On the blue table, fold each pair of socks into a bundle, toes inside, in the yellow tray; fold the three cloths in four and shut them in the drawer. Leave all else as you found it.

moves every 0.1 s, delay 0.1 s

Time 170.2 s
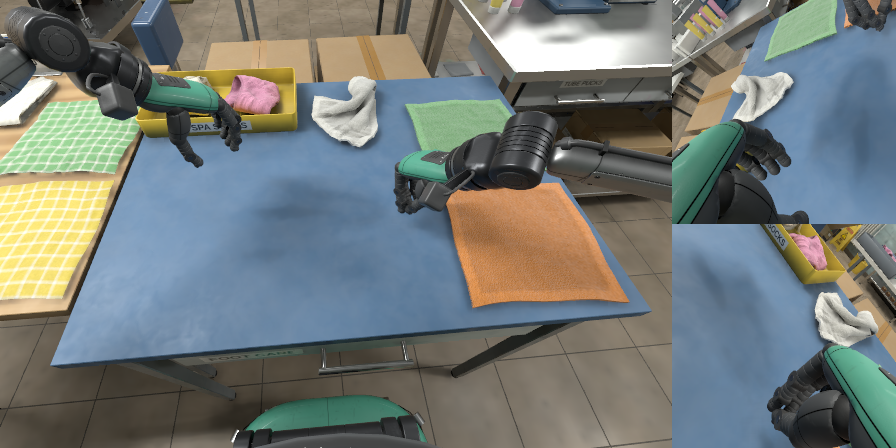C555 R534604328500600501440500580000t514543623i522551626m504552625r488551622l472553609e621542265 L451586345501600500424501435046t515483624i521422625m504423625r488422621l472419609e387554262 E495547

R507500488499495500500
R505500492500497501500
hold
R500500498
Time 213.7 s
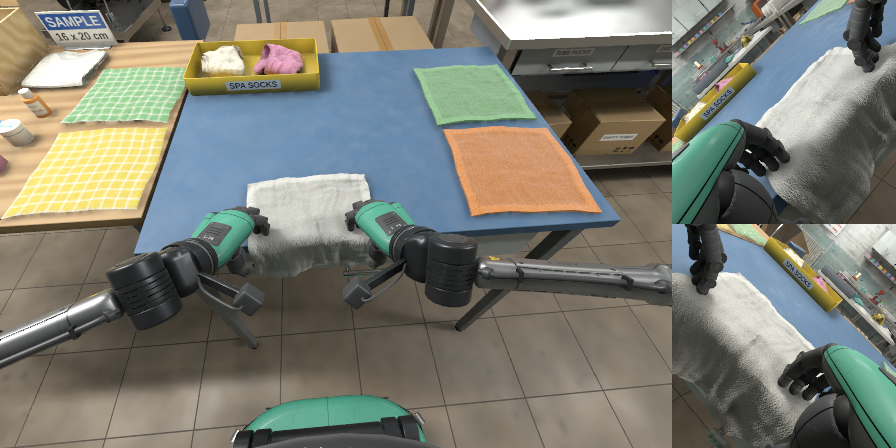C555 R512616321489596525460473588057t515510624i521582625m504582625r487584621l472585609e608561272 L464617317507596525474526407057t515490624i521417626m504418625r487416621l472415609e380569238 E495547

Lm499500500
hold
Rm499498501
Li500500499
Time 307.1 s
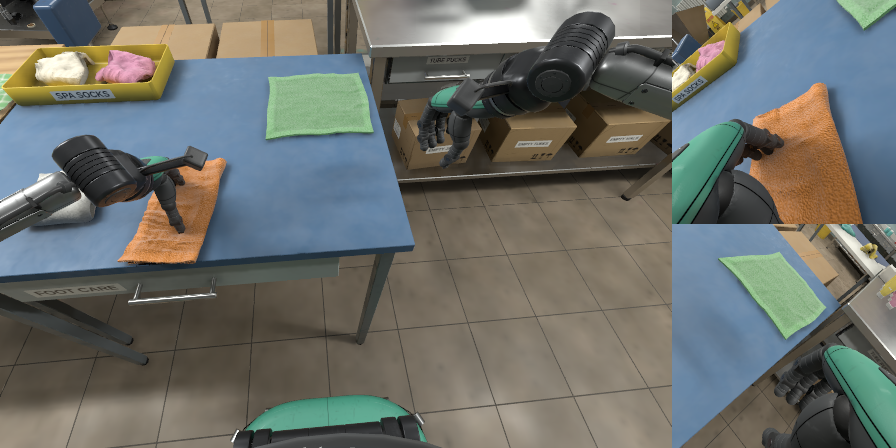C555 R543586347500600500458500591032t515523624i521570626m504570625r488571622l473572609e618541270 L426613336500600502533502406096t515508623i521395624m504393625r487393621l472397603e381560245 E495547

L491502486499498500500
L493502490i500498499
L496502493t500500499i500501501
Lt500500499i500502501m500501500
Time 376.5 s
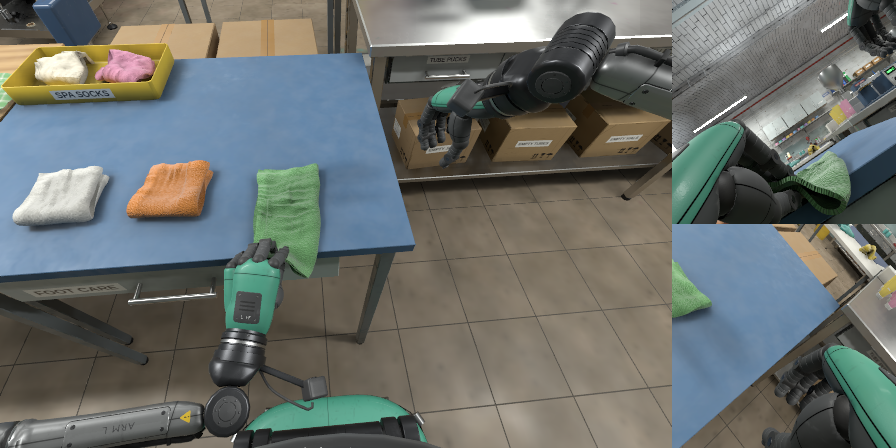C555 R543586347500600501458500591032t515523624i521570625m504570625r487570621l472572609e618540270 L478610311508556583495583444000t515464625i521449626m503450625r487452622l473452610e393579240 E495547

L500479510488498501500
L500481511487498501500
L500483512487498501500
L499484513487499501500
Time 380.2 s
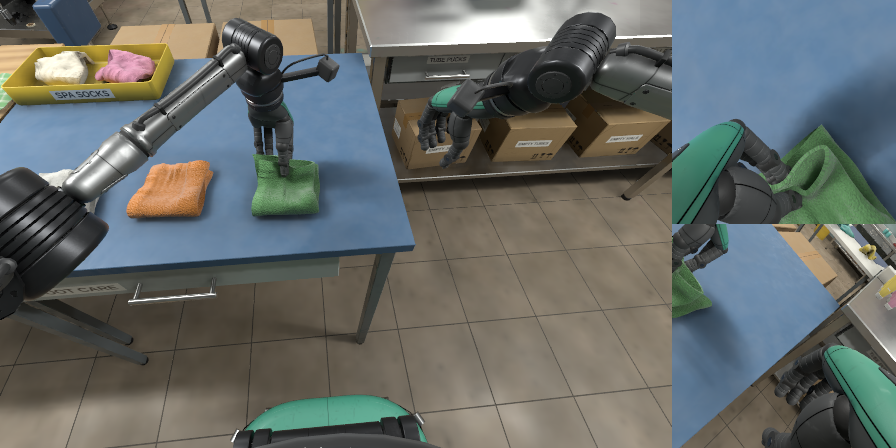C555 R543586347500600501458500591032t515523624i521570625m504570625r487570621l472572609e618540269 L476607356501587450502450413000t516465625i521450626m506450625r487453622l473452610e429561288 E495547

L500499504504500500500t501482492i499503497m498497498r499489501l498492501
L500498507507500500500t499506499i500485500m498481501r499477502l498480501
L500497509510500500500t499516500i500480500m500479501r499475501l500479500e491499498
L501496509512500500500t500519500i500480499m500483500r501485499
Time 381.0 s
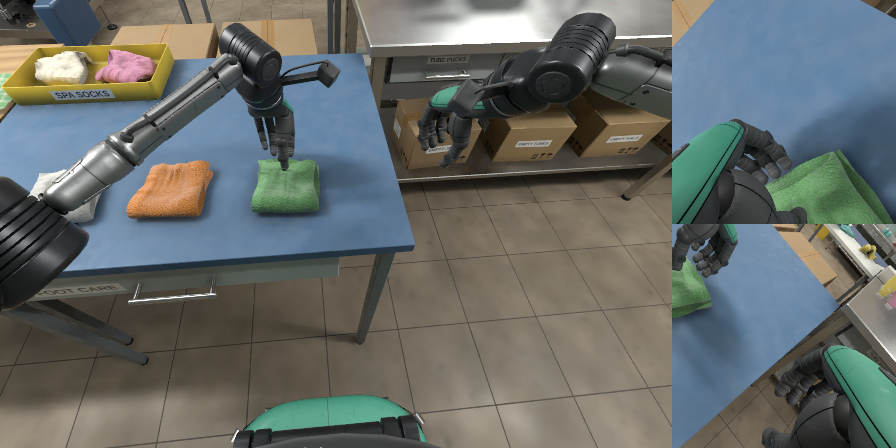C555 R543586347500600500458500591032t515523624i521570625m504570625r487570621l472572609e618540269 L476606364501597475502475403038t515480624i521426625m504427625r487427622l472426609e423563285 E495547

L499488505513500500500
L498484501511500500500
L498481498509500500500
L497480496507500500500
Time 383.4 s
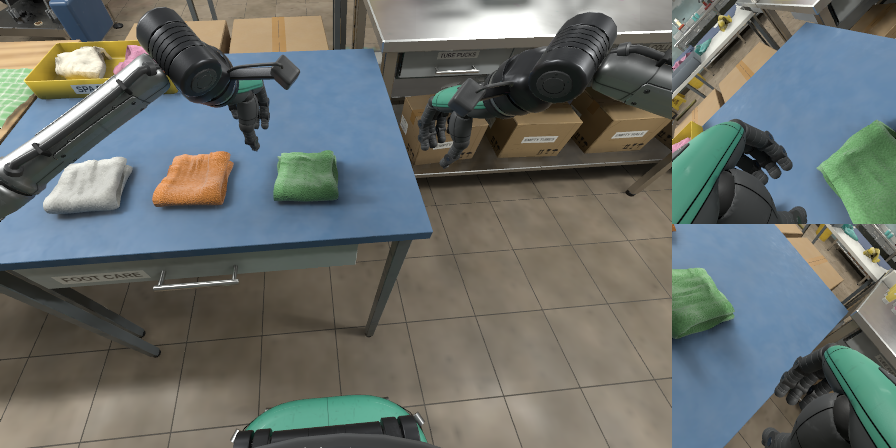C556 R543587347500600500458500591032t515523624i521570625m504570625r487570621l472572609e620540270 L467588358500600505492505400037t515479624i521427625m504427625r487427622l472425609e405562276 E495547

B474540500
R499499499 B472543500
B471545500
B470547500
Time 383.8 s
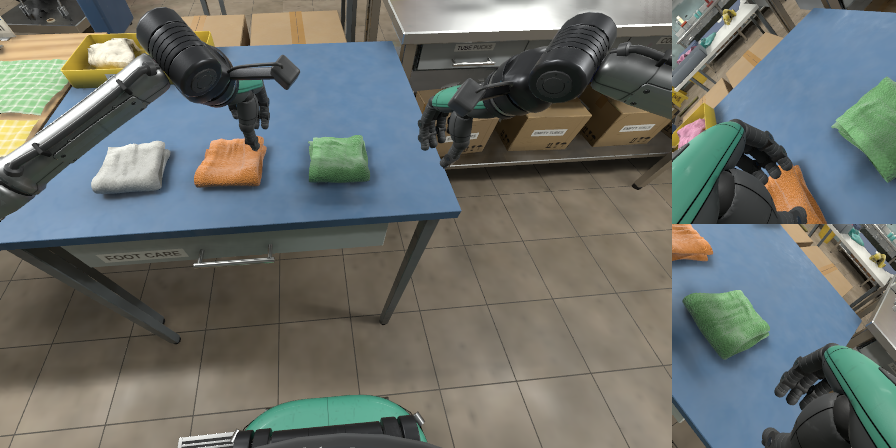C555 R543586347500600500458500591032t515523624i521570625m504570625r487570621l472572609e621540271 L467588358500600505492505400037t515479624i521427625m504427625r487427622l472425609e406563277 E495547

B469549500
B469549500
B469549500
B470548501
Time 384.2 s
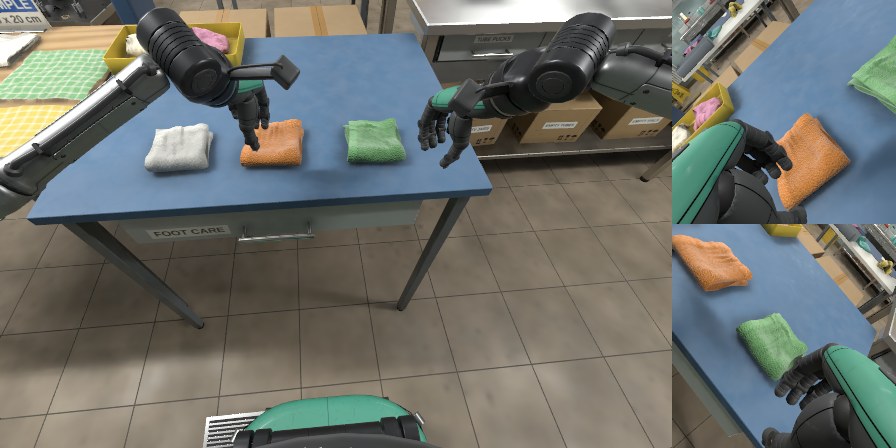C555 R543586347500600500457500591032t515523624i521570625m504570625r487570621l472572609e618540270 L467588358500600505493505400037t515479624i521427625m504427625r487427622l472425609e404563275 E495547

L501500501500501500500 B471546501
B472544501
L488507506 B474541500
B477538500
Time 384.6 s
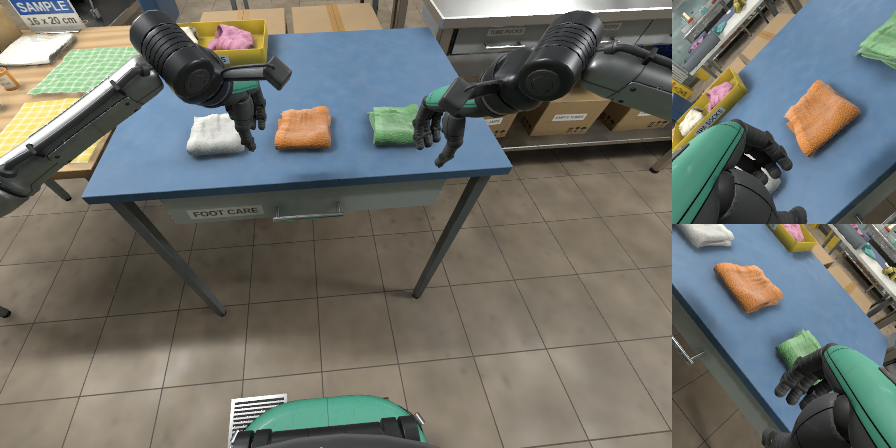C555 R540586348500600500458500591032t515523624i521570625m504570625r487570621l472572609e614541274 L464588359500600505492505400037t515479624i521427625m504427625r487427622l472425609e400563275 E495547

B480533500
B482527500
B485521500
R499502502 B489517499
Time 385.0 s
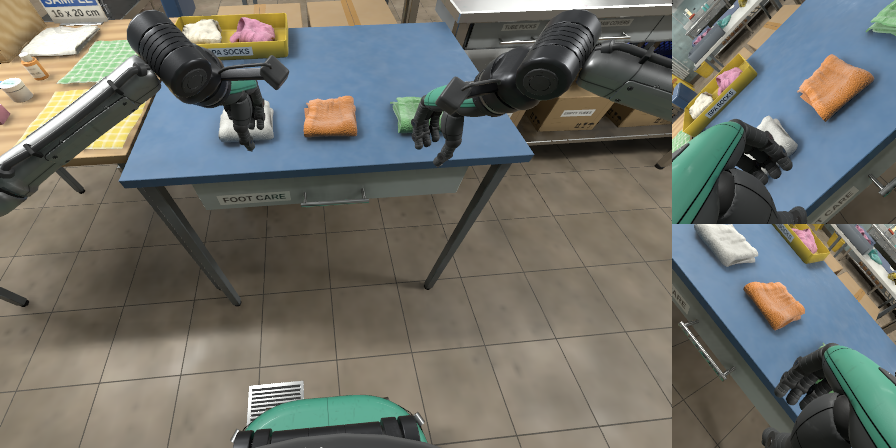C555 R540586348500600500458500591032t515523624i521570625m504570625r487570621l472572609e615541274 L464588359501600505492505400037t515479624i521427625m504427625r487427622l472425609e401563276 E495547

B494512499
B499506498
hold
hold
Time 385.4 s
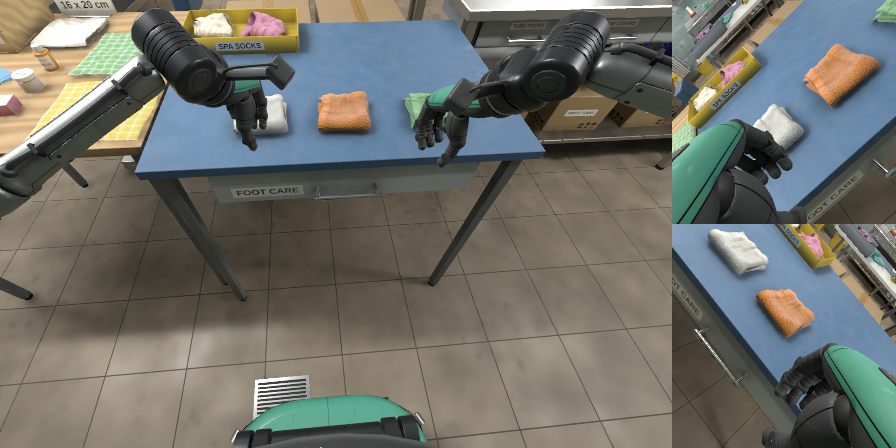C555 R542586348500600501458500591032t515523624i521570625m504570625r487570621l472572609e618540271 L466588358501600506492506401037t515479624i521427625m504427625r487427622l472425609e403563275 E495547

hold
hold
hold
hold
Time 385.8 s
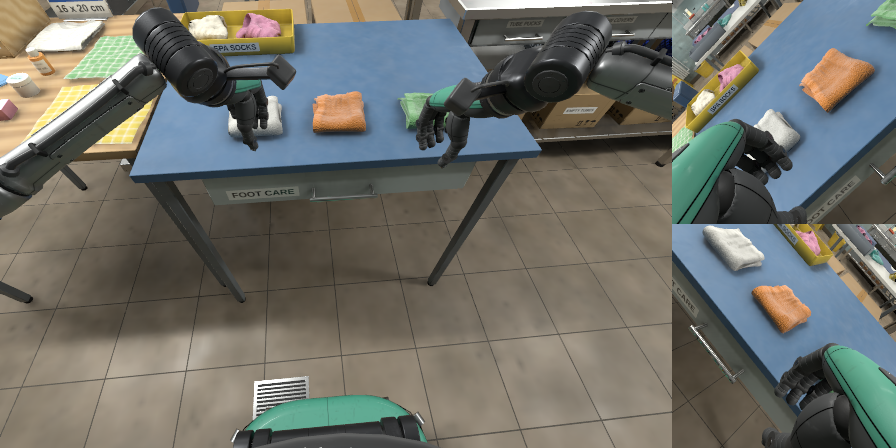C555 R542586348500600500458500591032t515523624i521570625m504570625r487570621l472572609e616541271 L465588358500600505492505400037t515479624i521427625m504427625r487427622l472425609e402563275 E495547

hold
hold
R499501501
R495504500502501501500
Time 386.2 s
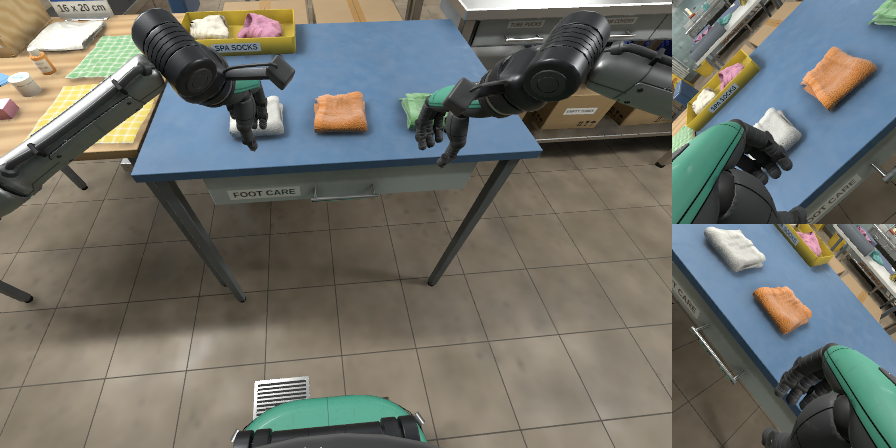C555 R542586348500600500458500591032t515523624i521570625m504570625r487570621l472572609e616541271 L465588358500600505492505400037t515479624i521427625m504427625r487427622l472425609e401563275 E495547

R491508500504502502500
R486512499507503503500
R482515498509503504500
R479519498511504504500
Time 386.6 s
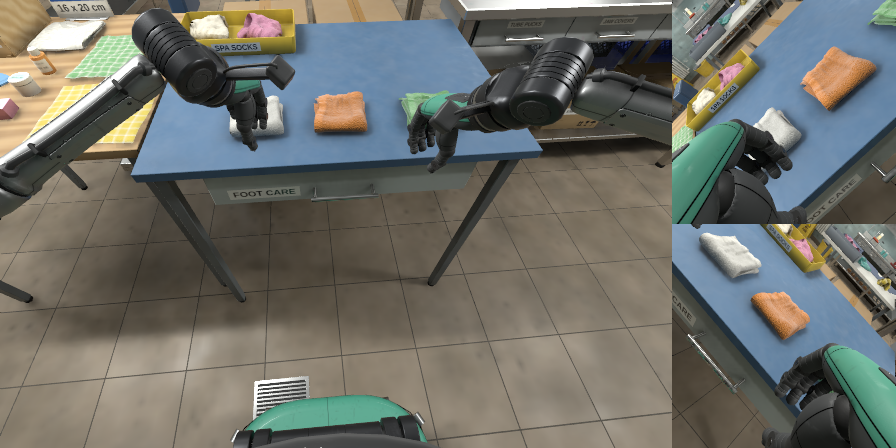C555 R537591347496599510461489592032t515523624i521570625m504570625r487570621l472572609e616543271 L465588358500600505492505400037t515479624i521427625m504427625r487427622l472425609e401563275 E495547

R477522499513505505500
R476525500513505505500
R476526501513505505500
R476527502513505504500
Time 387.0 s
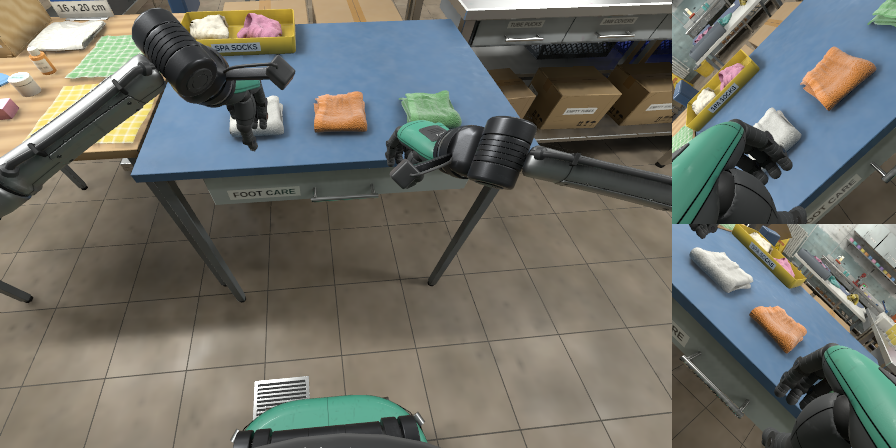C555 R527601348490595529470470590032t515523624i521570625m504570625r487570621l472572609e613552272 L465588358500600505492505400037t515479624i521427625m504427625r487427622l472425609e401563275 E495547

R476528502514505504500
R477529503514506503500
R478530505513506503500e481530502
R479531509512505503500
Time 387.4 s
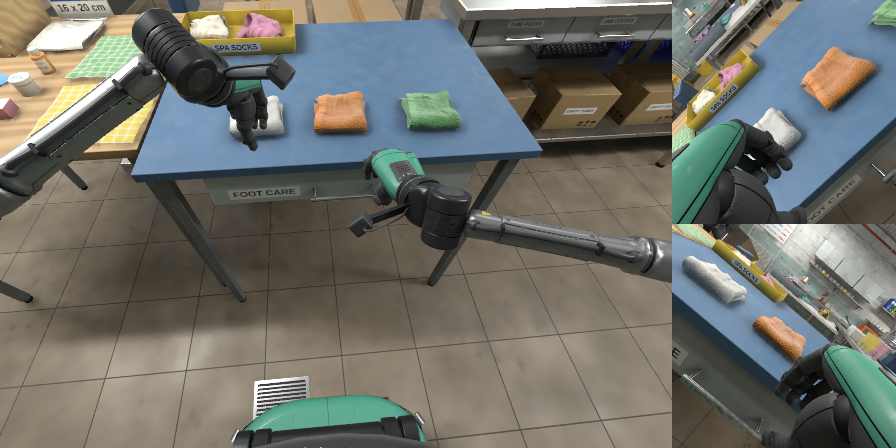C555 R517612349488587547479451585032t515523624i521570625m504570625r487570621l472572609e605566274 L465588358500600505492505400037t515479624i521427625m504427625r487427622l472425609e401563275 E495547

R480530512512504502500
R481531513511504502500
R482529515510505502500
R485526514508504501500e475519503
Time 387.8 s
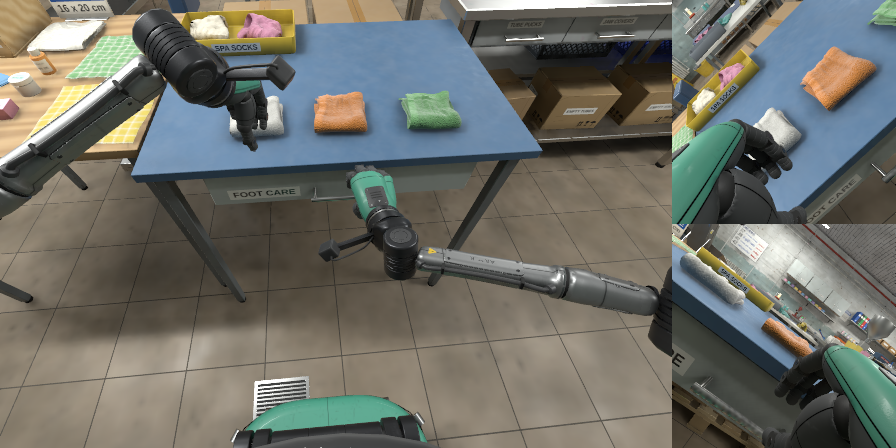C555 R508626356489577562487437576032t515523624i521570625m504570625r487570621l472572609e593579274 L465588358500600505492505400037t515479624i521427625m504427625r487427622l472425609e401563275 E495547

R488522513507503501500
R492516510505502500500
R494511506503501500500
R497506503
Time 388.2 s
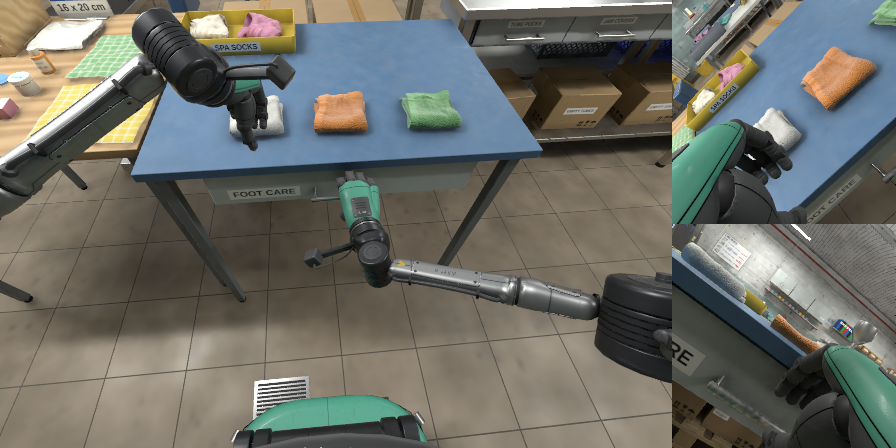C555 R505632359490573568489432572032t515523624i521570625m504570625r487570621l472572609e585583275 L465588358500600505492505400037t515479624i521427625m504427625r487427622l472425609e401563275 E495547

hold
hold
R499500501
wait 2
R499501502
R498502503
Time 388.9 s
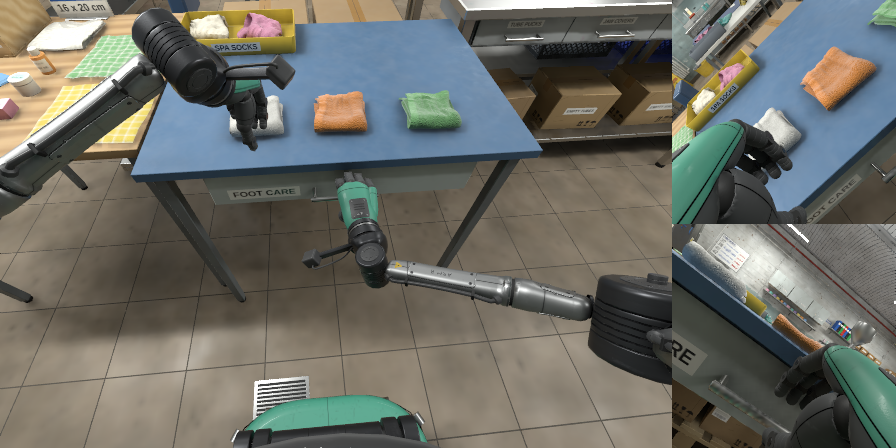C555 R506632360490573568489432572032t515523624i521570625m504570625r487570621l472572609e584583275 L465588358500600505492505400037t515479624i521427625m504427625r487427622l472425609e401563275 E495547

hold
hold
hold
R499503502499501500500r500498500l500498500
R498504504498501500500t500508499i500497500m500498500
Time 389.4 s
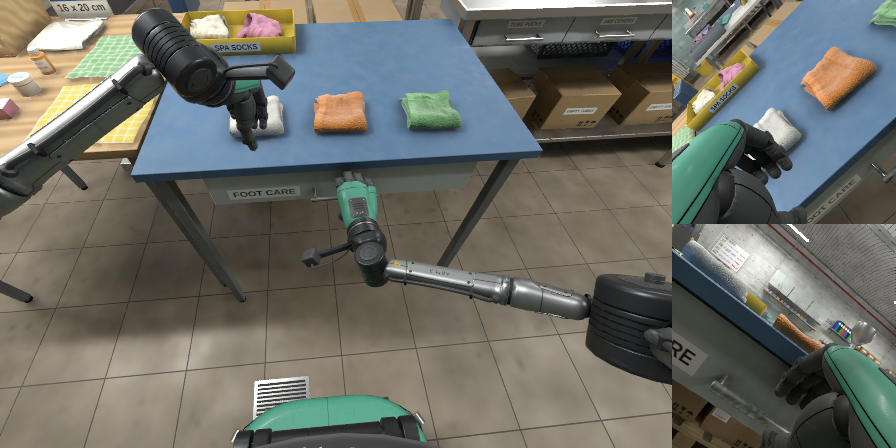C555 R505632360490573567489432572032t515523624i521570625m504570625r487570621l472572609e584584276 L465588358500600505492505400037t515479624i521427625m504427625r487427622l472425609e401563275 E495547

R498506505497500499500t500502500i500498500l500498500
R498507507496500499500t500507499i500497500
R498508508495501499500t501516496i500492498m500495499
R498509509495501500500t500499500i501500500m500499500
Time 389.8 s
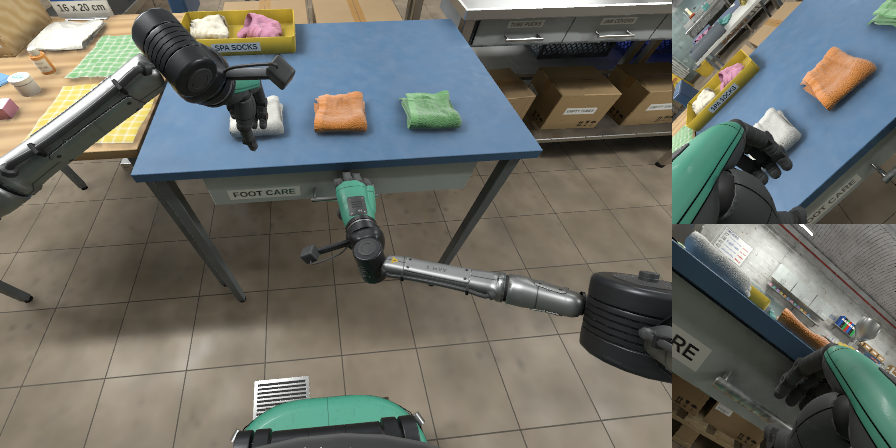C555 R505635362492577563490436576018t515533623i521565625m504567625r487568621l472570609e581584277 L465588358500600505492505400037t515479624i521427625m504427625r487427622l472425609e401563275 E495547

R498508508496501500500i500502500
R499507507496501499500i500504501
R498505505t500496501
R498504504498500500500
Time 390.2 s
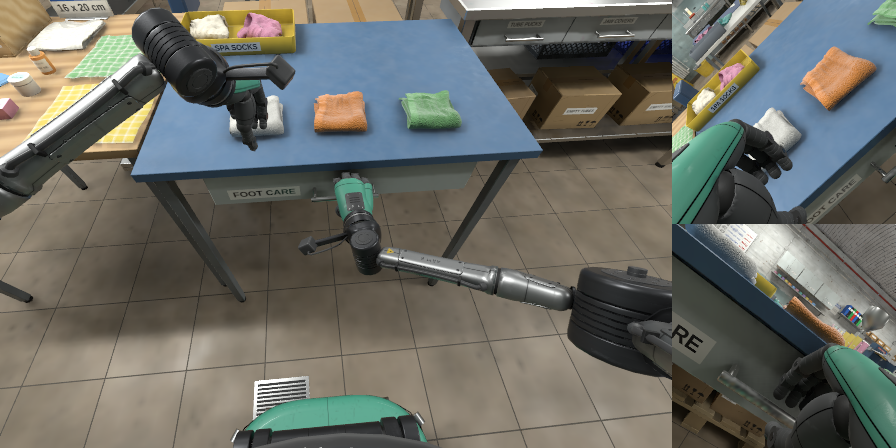C555 R505638365493580559490440580024t515528624i521567625m504567625r487568621l472570609e579584278 L465588358500600505492505400037t515479624i521427625m504427625r487427622l472425609e401563275 E495547

hold
hold
hold
R500502500500500499500
Rt500503500i500498500m500498500r500498500l500497500
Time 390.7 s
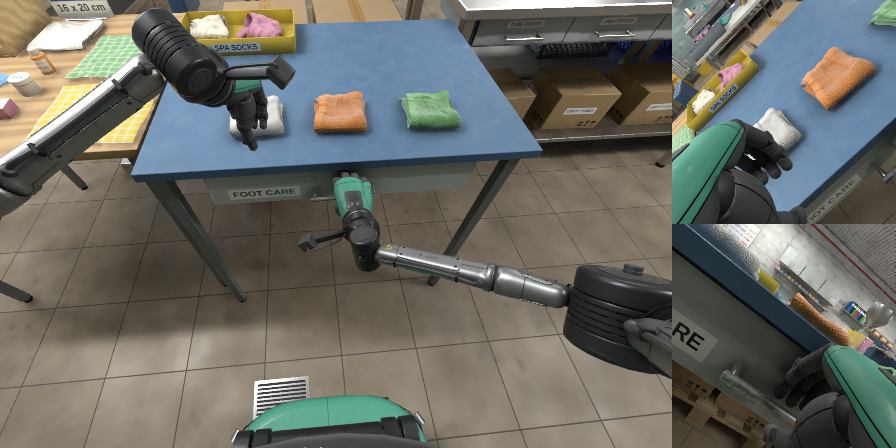C555 R504639365493581558490441580026t515527624i521567625m504567625r487568621l472570609e579584278 L465588358500600505492505400037t515479624i521427625m504427625r487427622l472425609e401563275 E495547

R499501501t500505500i500496500m500495500r500496500l500495500
Rt500505500i500496500r500496500l500495500
Rt500504500i500495500m500495500r500496500l500495500
Rt500504500i500495500m500495500r500496500l500495500
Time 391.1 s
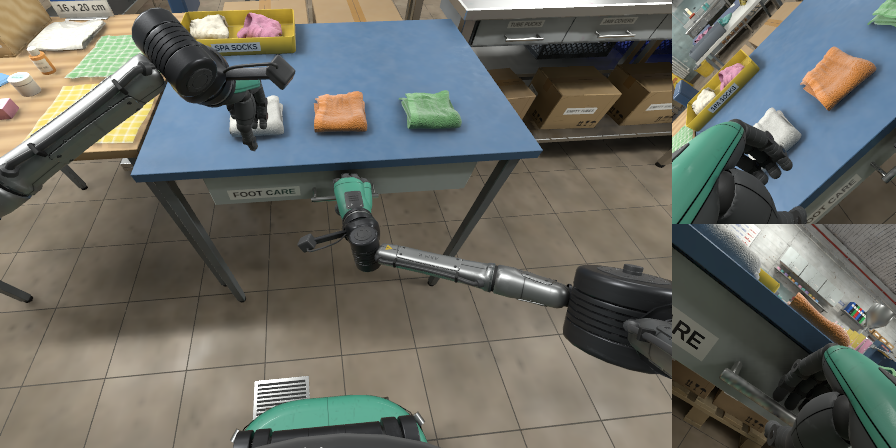C555 R504639365493581558490441580017t515531624i521563625m504562625r487564621l472565609e579584278 L465588358500600505492505400037t515479624i521427625m504427625r487427622l472425609e401563275 E495547

Rt500504500i500495500m500495500r500496500l500495500
Rt500504500i500495500m500495500r500496500l500495500
Rt500504500i500495500m500495500r500496500l500495500
Rt500501500i500499500m500499500r500494500l500495500
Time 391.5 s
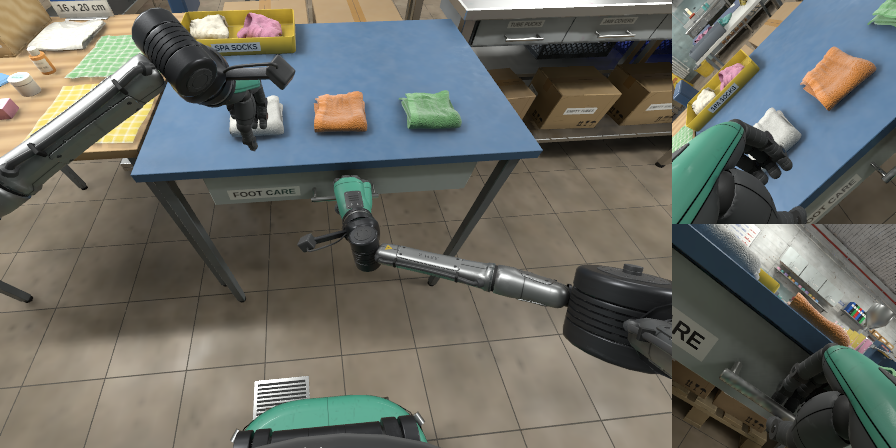C555 R504639365493581558490441580008t515535625i521557626m504557626r487559621l472558609e579584278 L465588358500600505492505400037t515479624i521427625m504427625r487427622l472425609e401563275 E495547

Rt501515495i499493497m501497498r500493500
Rt503529486i499486493m501493495r501496499
Rt505537479i499481490m501490494r501494497
Rt504535481i499481491m500490495r501493497
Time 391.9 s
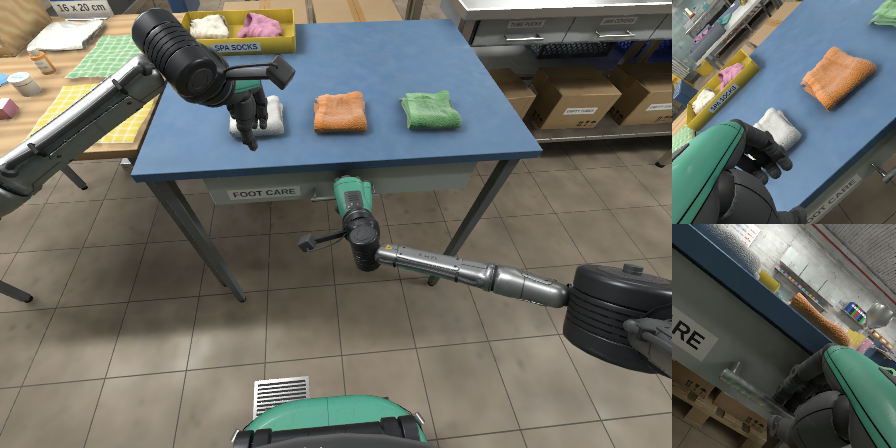C555 R504639365493581558490441580004t516538624i521556625m504556625r487557622l472554609e579584278 L465588358500600505492505400037t515479624i521427625m504427625r487427622l472425609e401563275 E495547

Rm500489495l501499500
Rt504532483i496481491r501493497l501498499
Rr501492497
Rt503532483m501491496
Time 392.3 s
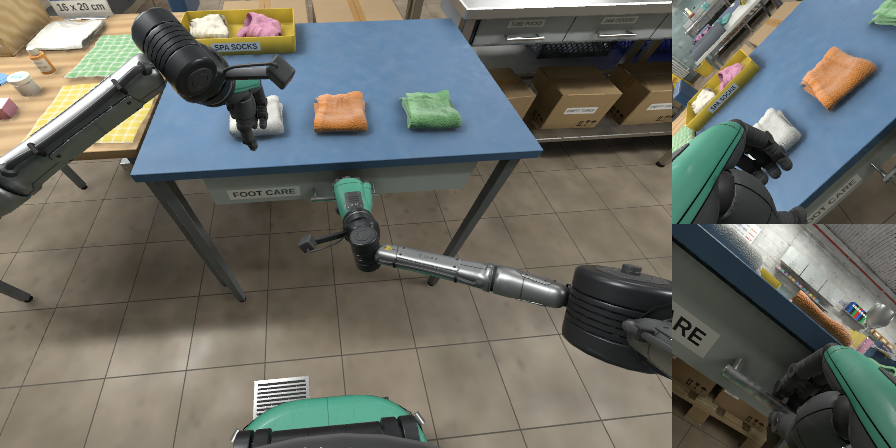C555 R505640366494581558490442580000t517540623i528554624m504553624r487555622l473554609e578584278 L465588358500600505492505400037t515479624i521427625m504427625r487427622l472425609e401563275 E495547

hold
R498496495m500494497
R498496493
R498496491i491481491r502492496l500499500
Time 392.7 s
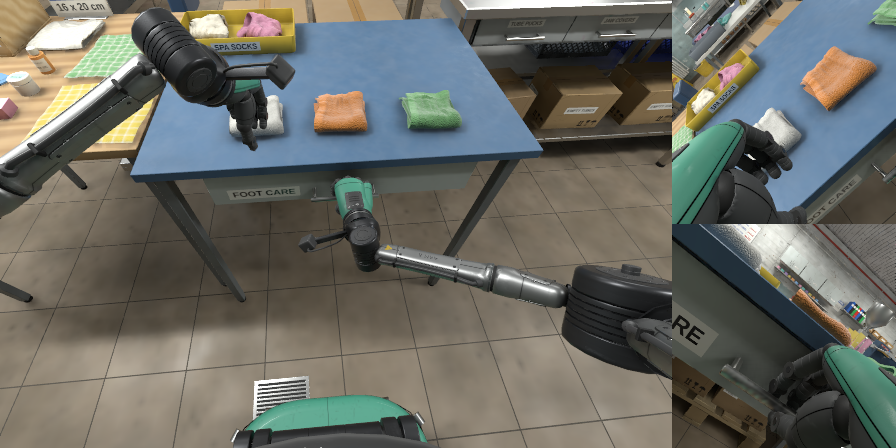C555 R505640365494581558490442580000t517540623i529554624m504553624r487555622l473554608e579584277 L465588358500600505492505400037t515479624i521427625m504427625r487427622l472425609e401563274 E495547

R498496489t503533482i491485493m501493496r501494497l500499500
R498496488i494483492l500499500e509497498
R499495488i498481491r501493497
R498495491
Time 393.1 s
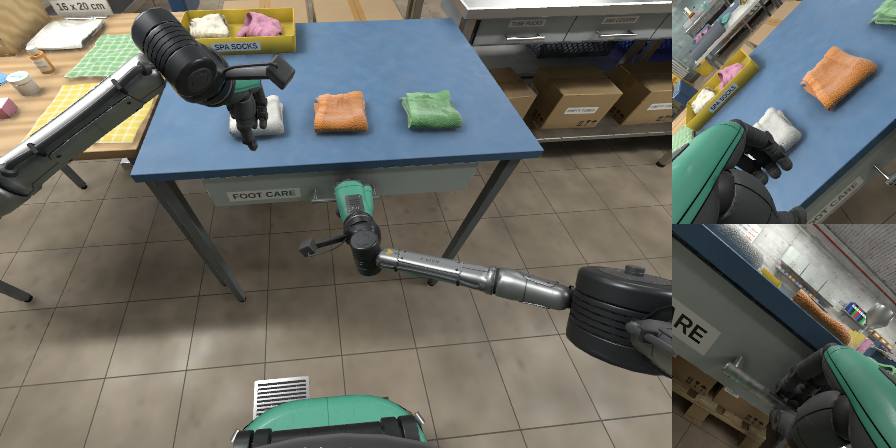C555 R505640363494581558489442580000t517542623i526556625m504554625r487557622l473556609e580583277 L465588358500600505492505400037t515479624i521427625m504427625r487427622l472425609e401563274 E495547

hold
hold
R498496491
R498496486
R499497481
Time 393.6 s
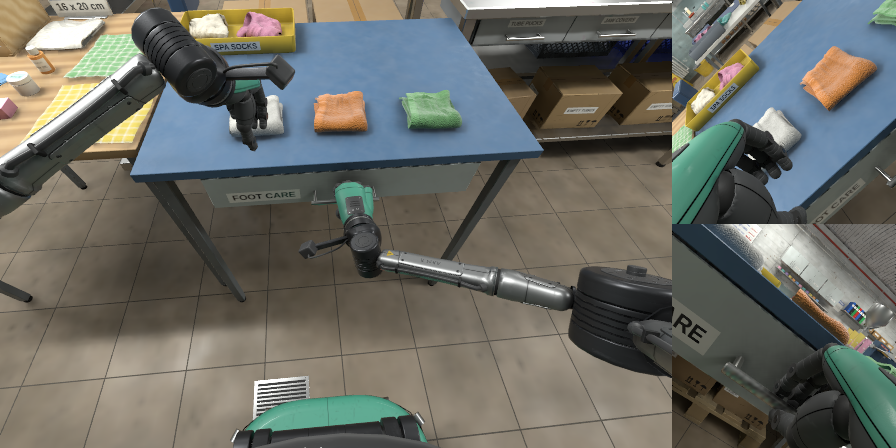C555 R505640361494581558489442580000t517542622i524556625m505554625r487557622l473556609e581584276 L465588358500600505492505400037t515479624i521427625m504427625r487427622l472425609e401563274 E495547

R499497477
R499498474499500501500
R499498472
R500498471
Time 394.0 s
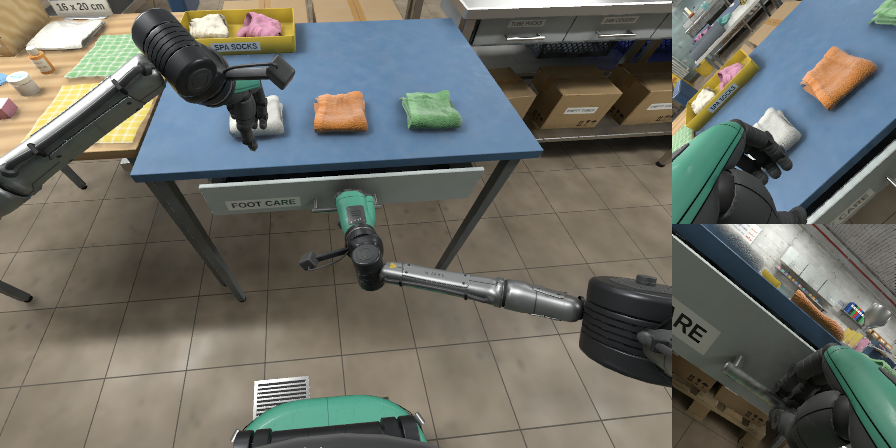C555 R506640355494581558489442581000t517542622i524556625m505554625r487557622l473556609e584585273 L465588358500600505492505400037t515479624i521427625m504427625r487427622l472425609e401563274 E495547

R500498470499500502500e515499490
R500498471
R500498471499500501500
R499498471498500501500
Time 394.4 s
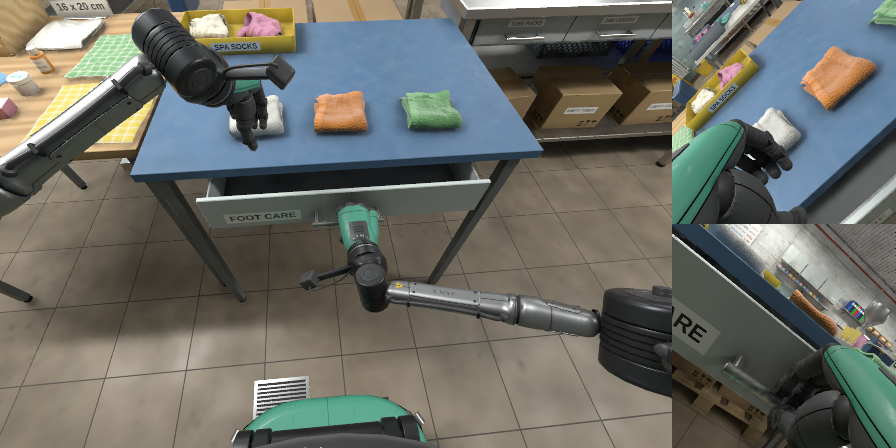C555 R507640344494582557489443581000t517542622i524556625m505554625r487557622l473556609e587585270 L465588358500600505492505400037t515479624i521427625m504427625r487427622l472425609e401563274 E495547

R500498470
R500498470
R500498470499499501500
R499498471498499501500e511497491
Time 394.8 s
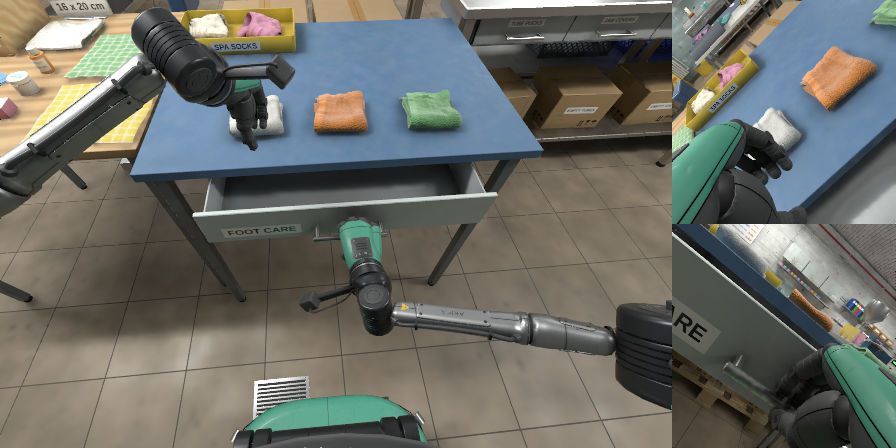C555 R508640334495583556489444582000t517542622i524556625m505554625r487557622l473556609e590586266 L465588358500600505492505400037t515479624i521427625m504427625r487427622l472425609e401563274 E495547

R499497472e510497492
R499497474e509499491
R499497476499500502500e509500491
R499497480
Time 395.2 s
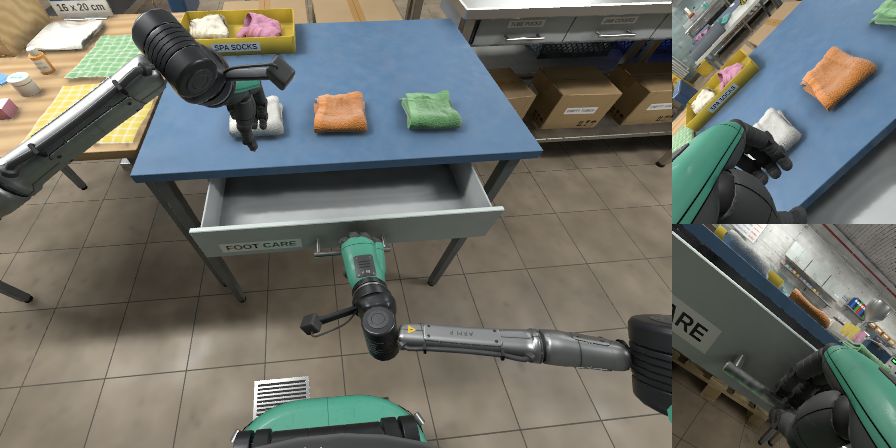C555 R508640326494583555489445583000t517542622i524556625m505554625r487557622l473556609e593586264 L465588358500600505492505400037t515479624i521427625m504427625r487427622l472425609e401563274 E495547

R498497485499500501500
R498497489499500501500
hold
hold
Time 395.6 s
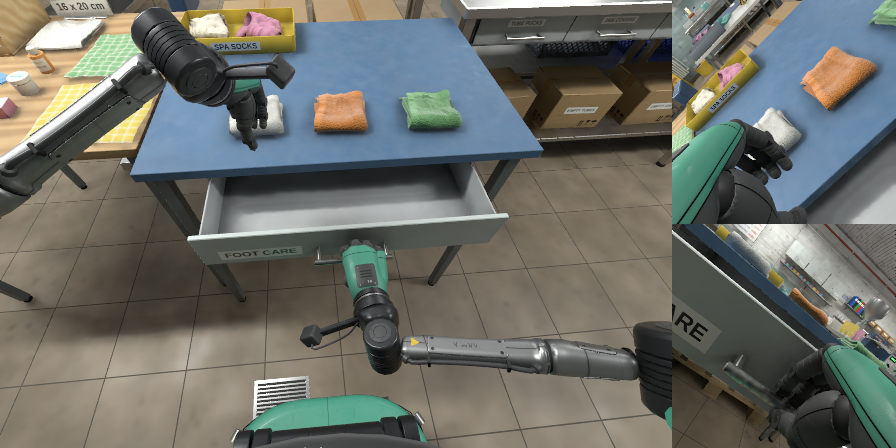C555 R509640323495584554489445583000t517542622i524556625m505554625r487557622l473556609e593586263 L465588358500600505492505400037t515479624i521427625m504427625r487427622l472425609e401563274 E495547

hold
R497497491
R498497489
R498497485498499502500
R498497483
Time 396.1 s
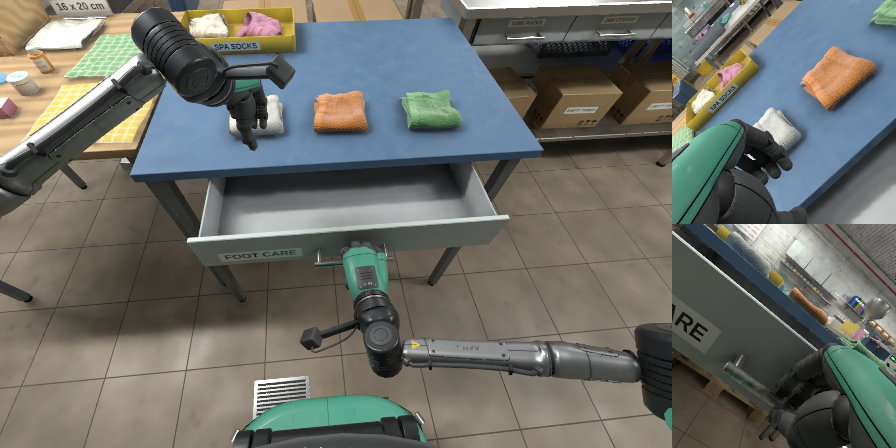C555 R509640321494584553489446584000t517542622i524556625m505554625r487557622l473556609e594586262 L465588358500600505492505400037t515479624i521427625m504427625r487427622l472425609e401563274 E495547

R498497481498499501500
R499497479
R499497479498499501500
R498497479
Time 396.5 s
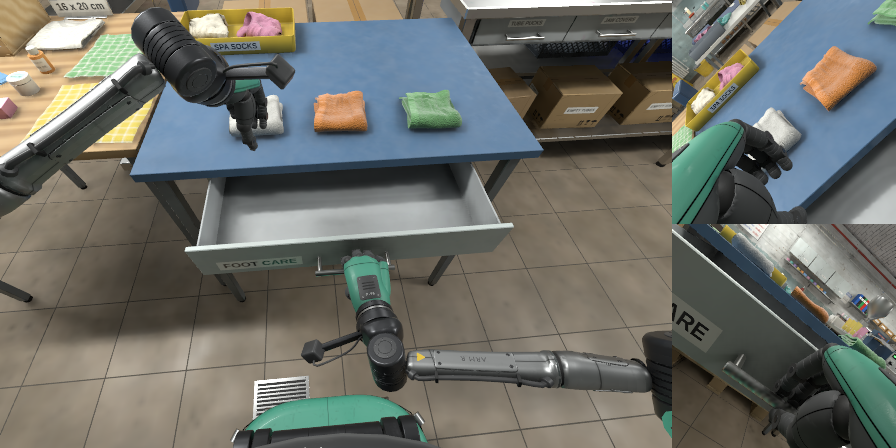C555 R509640316495585552488448584000t517542622i524556625m505554625r487557622l473556609e595586260 L465588358500600505492505400037t515479624i521427625m504427625r487427622l472425609e401563274 E495547

R498497479498499502500
R499497479
R499497479498499501500e507496495
R498497479498499501500
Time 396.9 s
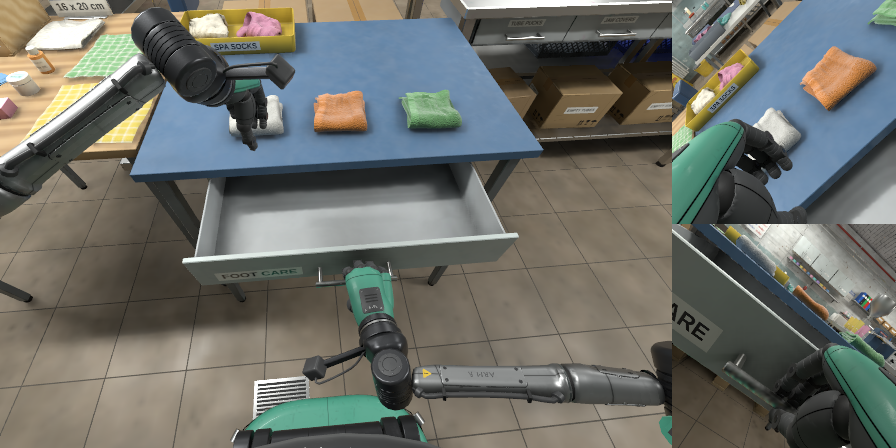C555 R510640310494586551487449585000t517542622i524556625m505554625r487557622l473556609e597586258 L465588358500600505492505400037t515479624i521427625m504427625r487427622l472425609e401563274 E495547

R498497480498499501500
R498497479498499501500
R498497480
R498497482498499502500
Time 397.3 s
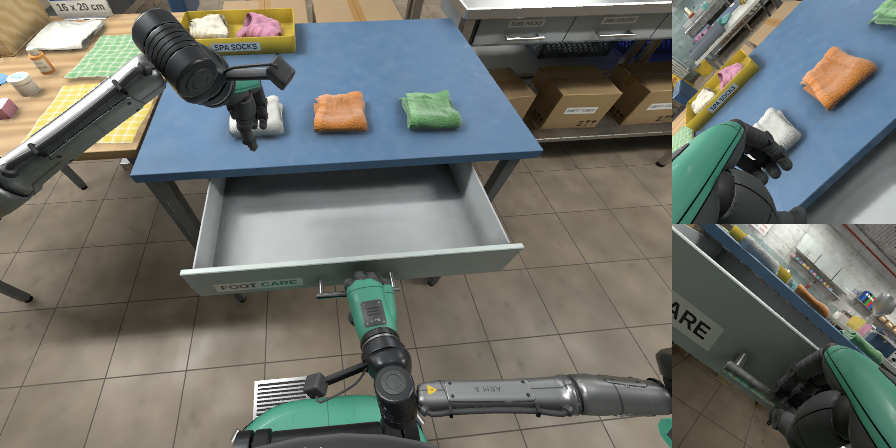C555 R510640304494587549487451586000t517543622i524557625m505554625r487556622l473556609e597586256 L465588358500600505492505400037t515479624i521427625m504427625r487427622l472425609e401563274 E495547

R498497486
R498497488
R497497490499499501500
R497497492
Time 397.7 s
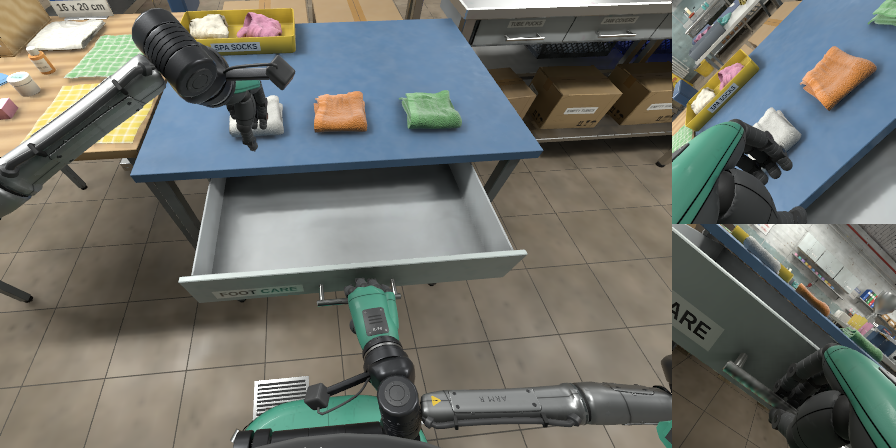C555 R511640302494587548486451586000t517543622i524557625m505554625r487556622l473556609e598586255 L465588358500600505492505400037t515479624i521427625m504427625r487427622l472425609e401563274 E495547

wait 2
Rt501516493i497490496m500496498r500497499l500499500
R497497494t500501500i500499500m500499500r500500501l500500501
Rt500499500i501501500m500501500r500501500l500501500
Rt500499499i501500499m500501499r500501499l500502500
Rt500498500i500499499m500501499r500501499l500502500
